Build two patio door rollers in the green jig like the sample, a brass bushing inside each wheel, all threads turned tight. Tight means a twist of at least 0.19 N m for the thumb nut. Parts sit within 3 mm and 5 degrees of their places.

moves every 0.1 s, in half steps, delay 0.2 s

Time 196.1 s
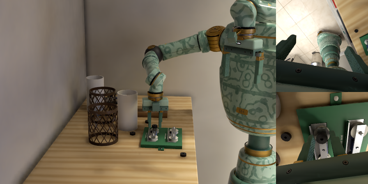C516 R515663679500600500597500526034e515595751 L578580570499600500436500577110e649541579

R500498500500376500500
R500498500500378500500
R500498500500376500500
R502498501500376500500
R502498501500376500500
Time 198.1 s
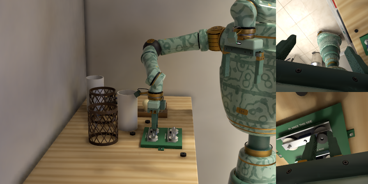C516 R515663679500600500551500586024e514591750 L578580570499600500436500577110e649541579

R500502500499624502500
R500502500499624502500
R500502500499624502500
R500502500500624500500
R500502500500618500500e511532505
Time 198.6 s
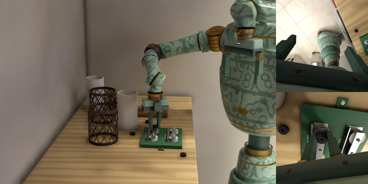C516 R515663679500600500600500492024e516597751 L578580570499600500436500577110e649541579

R500502500499590502500
R502502501499560502500
R500502500500544500500
R500502500500542500500
R500502500500542500500
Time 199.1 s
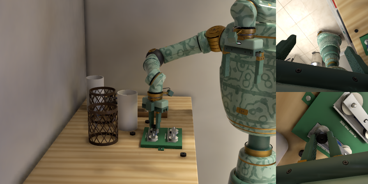C516 R515663679500600500571500430024e518602752 L578580570499600500436500577110e649541579

R500502500502546501500
R502502501502572501500
R501502503499594502500
R501502503500570500500
R499502502500522500510
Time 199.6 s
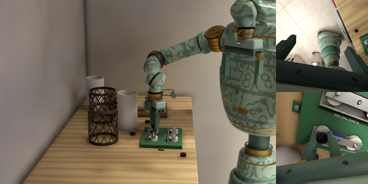C516 R515663679500600500527500404024e519605752 L578580570499600500436500577110e649541579

R500502500500456500500
R500500500500406500500
R500498500500380500500
R502496501500376500500
R502496501500376500500
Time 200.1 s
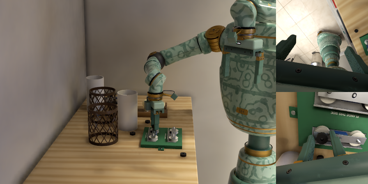C516 R515664679500600500557500418034e518602752 L578580570499600500436500577110e649541579

R500498500500376500500
R500500500500376500500
R500498500501376498500
R502498501501378498500
R500498500500378500500
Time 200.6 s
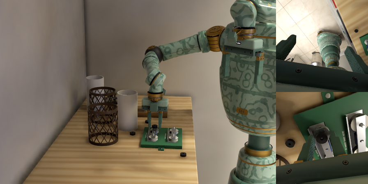C516 R515663679500600500599500515034e515595751 L578580570499600500436500577110e649541579

R500500500500376500500
R500498500500376500500
R502498501500376500500
R501498503500376500500
R501500503501376498500
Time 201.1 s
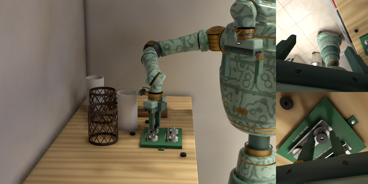C516 R515663679500600500541500591034e514589749 L578580570499600500436500577110e649541579

R500500500501378498500
R501498498500378500500
R500498500500386500500
R502498501500426500500
R500500500500470500500
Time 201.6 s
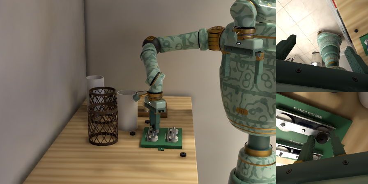C516 R515663679500600500437500577034e513584748 L578580570499600500436500577110e649541579

hold
hold
R502498501500552500484
R502500501500600500500e503524508
R501500503500622500500
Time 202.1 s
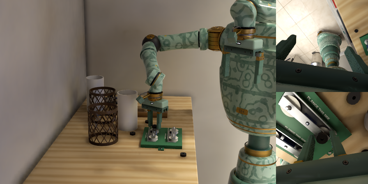C516 R515663679500600500429500570026e513584747 L578580570499600500436500577110e649541579

R499502502500624500500
R500502500500624500500
R500502500502624501493
R500502500502624501504
R500502500499624502500
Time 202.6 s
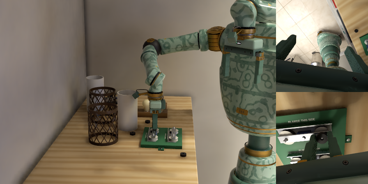C516 R515663679500600500531500595024e514590749 L578580570499600500436500577110e648541579

R502502501499624502500
R502502501500624500500
R502502501500624500500
R500502500500624500500
R500502500499622502500
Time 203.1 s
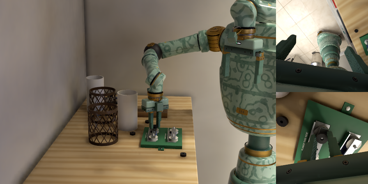C516 R515663679500600500597500525024e515596751 L578580570499600500436500577110e648541579

R500502500499624502500
R500502500500624500500
R500502500500618500500
R500502500502590501500
R500502500502562501500
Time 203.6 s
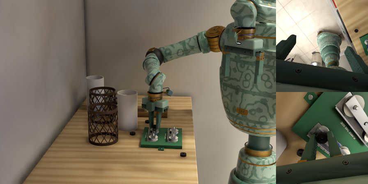C516 R515663679500600500558499419024e518602752 L578580570499600500436500577110e649541579

R499502502499544502500
R499502502499540502500e508518501
R499502502502540501500
R500502500500538500500
R500502500500524500500
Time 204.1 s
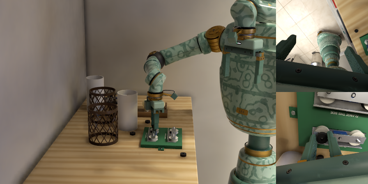C516 R515663679500600500520500402024e519606752 L578580570499600500436500577110e649541579

R500502500500500500510
R499502502500452500500
R500500500500406500500
R500496500500380500500
R502496501500376500500
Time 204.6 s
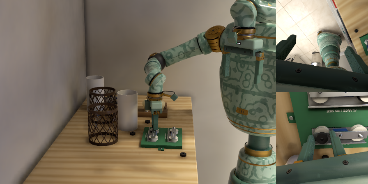C516 R515664679500600500528500404034e518604752 L578580570499600500436500577110e648541579

R502498501500376500500
R502498501500376500500
R500498500500378500500
R500498500500378500500
R499498502501378498500
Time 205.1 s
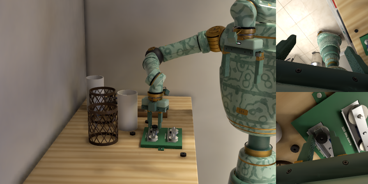C516 R515663679500600500598500482034e516597751 L578580570499600500436500577110e649541579

R499498502501376498500
R500498500500376500500
R502500501500378500500
R502500501500376500500
R500498500500376500500
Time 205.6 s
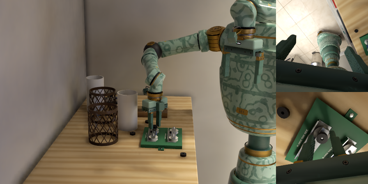C516 R515663679500600500560500580034e514591750 L578580570499600500436500577110e649541579

R500498500500378500500
R502498501501378498500
R502500501500376500500
R500498500500384500500
R500498500500426500500
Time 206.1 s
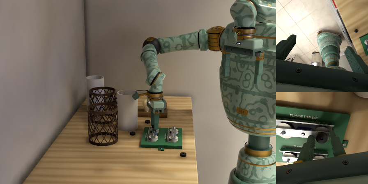C516 R515663679500600500445500584034e513585748 L578580570499600500436500577110e649541579

R500498500502470501500
hold
hold
R502500501500550500483
R502502501498600499500
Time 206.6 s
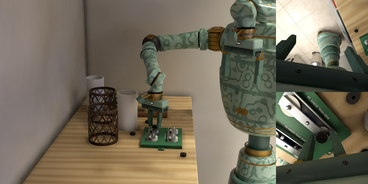C516 R515663679500600500421500561034e513583747 L578580570499600500436500577110e649541579

R499502502500622500500
R499502502500624500500
R500502500499624502500
R502502501499624502504
R502502501500624500500
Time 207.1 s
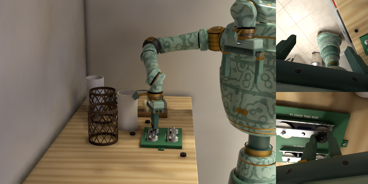C516 R515663679500600500509500600024e513588749 L578580570499600500436500577110e649541579

R502502501498626499500
R500502500499624502500
R500502500499618502500
R500502500500592500500e508526508
R500502500500562500500
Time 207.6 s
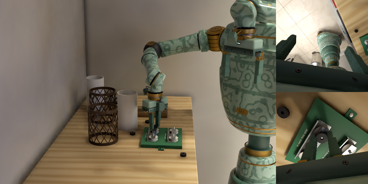C516 R515663679500600500593500538024e515594750 L578580570499600500436500577110e649541579

R502502501499544502500
R502502501499540502500
R500504500500540500500
R500504500500546500500
R500504500499574502500
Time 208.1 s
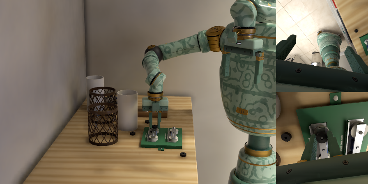C516 R515663679500600500600500492024e516597751 L578580570499600500436500577110e649541579

R502504501499604502500
R502504501500620500500
R502504501500622500500
R502504501500624500500
R502504501500616500500
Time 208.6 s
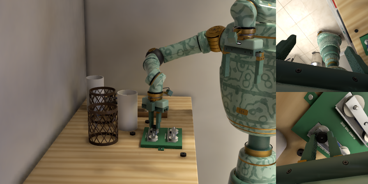C516 R515663679500600500557500418024e518602752 L578580570499600500436500577110e649541579

R502504501500574500500
R502504501502520501510
R502502501502456501500
R500500500500406500500
R497496501500382500500
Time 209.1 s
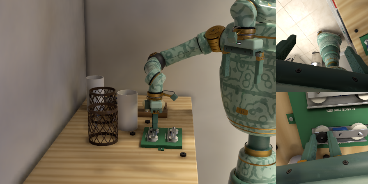C516 R515664679500600500519500402034e519605752 L578580570499600500436500577110e649541579

R499496502500376500500
R502498501500376500500
R502498501501376498500
R500498500501376498500
R500498500500376500500
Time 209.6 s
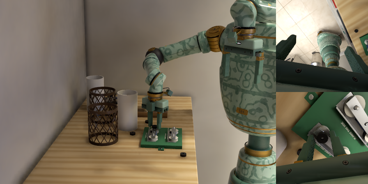C516 R515663679500600500596500471034e516598751 L578580570499600500436500577110e649541579

R500500500500378500500
R502500501501378498500
R500498500501376498500
R500498500500376500500
R500498500500378500500
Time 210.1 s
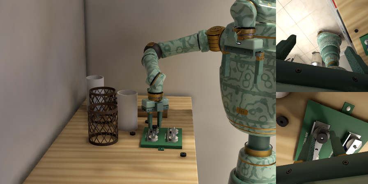C516 R515663679500600500576500565034e514591750 L578580570499600500436500577110e649541579

R502498501501378498500
R500498500501376498500
R500500500500376500500
R502500501500376500500e498488495
R502498501500386500500
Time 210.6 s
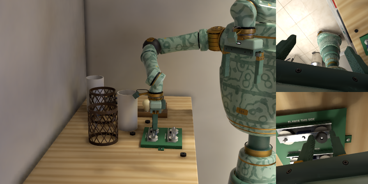C516 R515663679500600500465500594034e513585748 L578580570499600500436500577110e649541579

R500498500500426500500
hold
hold
R502500501500500500500
hold
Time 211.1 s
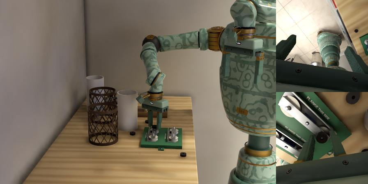C516 R515663679500600500421500561034e513584748 L578580570499600500436500577110e649541579

R502500501500508500483
R499500502500550500500
R499500502500594500500
R500500500500618500500
R500500500500624500500
R500500500500624500504
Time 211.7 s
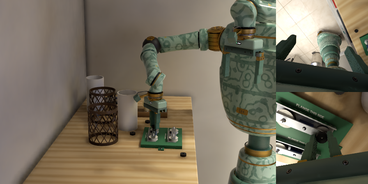C516 R515663679500600500476500597024e513587748 L578580570499600500436500577110e649541579

R501500503500622500500
R501500503500624500500
R500502500500624500500
R500502500500624500500
R500502500499624502500
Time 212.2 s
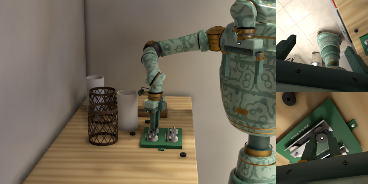C516 R515663679500600500569500573024e514592750 L578580570499600500436500577110e649541579

R500502500499624502500
R500502500500624500500
R500502500500624500500
R502502501499618502500
R500500500500494500500
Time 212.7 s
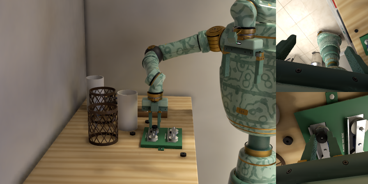C516 R515663679500600500596500471024e516598751 L578580570499600500436500577110e649541579

hold
hold
hold
hold
R500500500500514500490
R500500500499528502500
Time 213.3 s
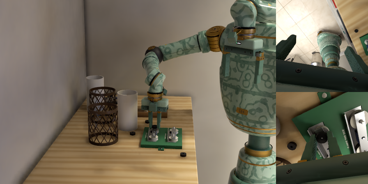C516 R515664679500600500596500472024e516598751 L578580570499600500436500577110e649541579

R500500500499534502500
R500500500500534500500
R500500500500536500500
R500500500500536500500
R502500501500534500500
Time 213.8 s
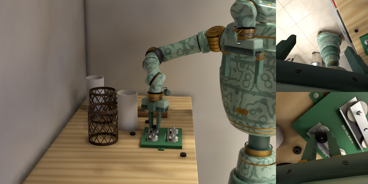C516 R515664679500600500583500445023e517599751 L578580570499600500436500577110e649541579

R501500503500534500500
R499500502500536500500
R499500502500536500500
R499500502500526500500
R500500500500518500500
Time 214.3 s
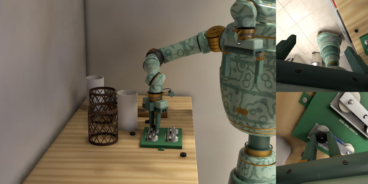C516 R515664679500600500564500423023e517601752 L578580570499600500436500577110e649541579

R500500500500514500500
R499500502501514503500
R499500502501514503500
R499500502500514500500
R499500502500514500500
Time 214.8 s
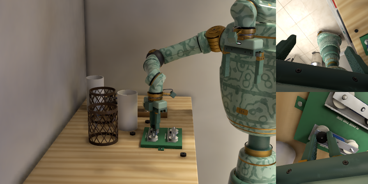C516 R515664679500600500555500416022e518602752 L578580570499600500436500577110e649541579

R499500502500514500500
R499500502500512500500
R499500502500512500500
R499500502500514500500
R499500502500514500500
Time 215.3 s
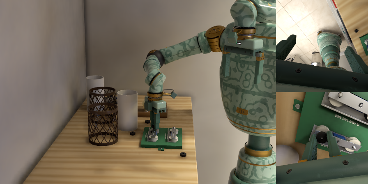C516 R515664679500600500546500411022e518603752 L578580570499600500436500577110e649541579

R499500502502514501500
R500500500500498500500
hold
hold
hold
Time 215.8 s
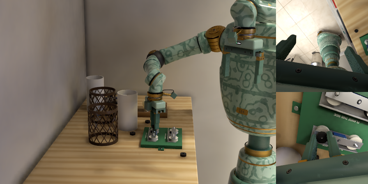C516 R515664679500600500543500410022e518603752 L578580570499600500436500577110e648541579

hold
R502500501500500500512
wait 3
R500496500
R500478500
R500456504500502500510
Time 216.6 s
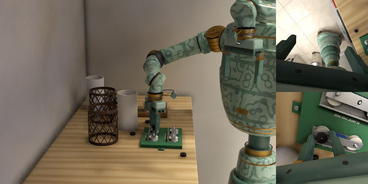C516 R515664679500600500543500410034e518603752 L578580570499600500436500577110e649541579

R497442516500508500500
R494438533500516500500
R486454570500530500500
R480474609500544500500
R477494632500552500500
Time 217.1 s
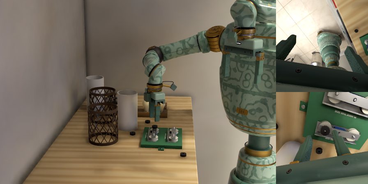C516 R514652684500600499536500407044e517596759 L578580569499600500436500577110e649541579

R477506632500552500500
R482524606501544498500
R487540569503532499500
R494552534502520501500
R497554516502512501500
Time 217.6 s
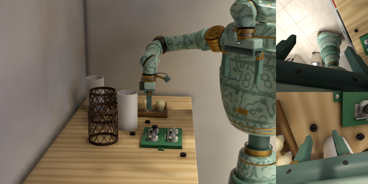C516 R509653714500600499495499400044e527589784 L578580570499600500436500577110e649541579

R499536506
hold
hold
hold
hold
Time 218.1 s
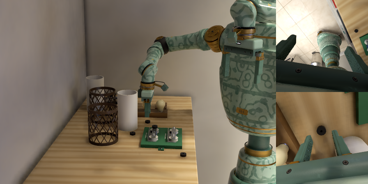C516 R508662717500600500487500401044e528591785 L578580570499600500436500577110e649541579

hold
hold
R501498498
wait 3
R501524503
R502548505498502499500
R502548505
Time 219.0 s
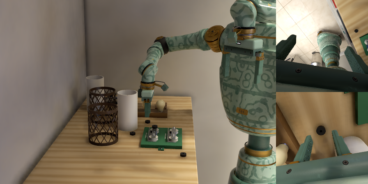C516 R508664717500600500487500401044e528591784 L578580570499600500436500577110e649541579

R501532503
R502518501
R502510501501500503470
hold
R500500500500500500500
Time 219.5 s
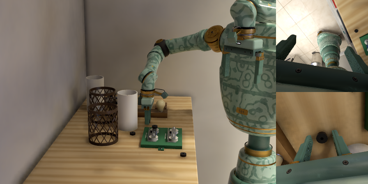C516 R508672717500600500486500401026e528594783 L578580570499600500436500577110e649541579

hold
R500496500
R501478498
R502456496500496500500
R504428482500490500500
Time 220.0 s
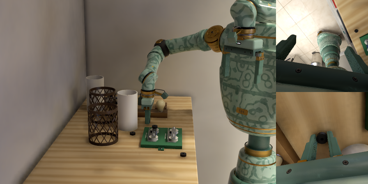C516 R508670717500600500486500401024e528594784 L578580570499600500436500577110e649541579

R505414463500484500500
R511430431500476500500
R516458400501468498500
R517482378501464498500
R517490368500462500500
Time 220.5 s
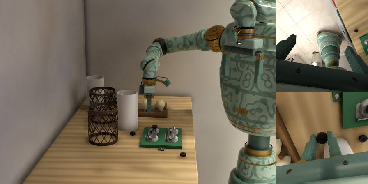C516 R511653701500600500507500400024e523594775 L578580570499600499436500577110e649541579

R518498366499460502500
R520504367497462501500
R520514375497468501500
R515522391497476501500
R511524426499486502500
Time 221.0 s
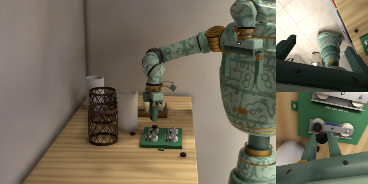C516 R515654670500600500536500407024e516600742 L578580570499600499436500577110e649541579

R507522464
R502514490
hold
hold
hold
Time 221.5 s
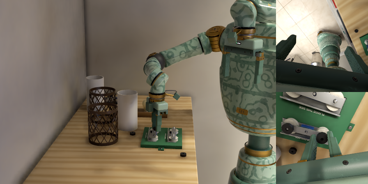C516 R516658660500600500542500409024e517602732 L578580570499600500436500577110e649541579

R491508496
R484514493
R487512494
R496506498500504500500
R499504502500530500500
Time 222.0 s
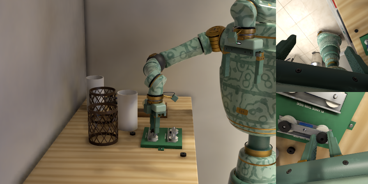C516 R514661658500600500542500409024e518603731 L578580570499600500436500577110e649541579

R501504503498560499500e499502502
R502506501498574499500
R500504500500578500500e500498500
R500504500500578500500
R502504501500578500500e501500498
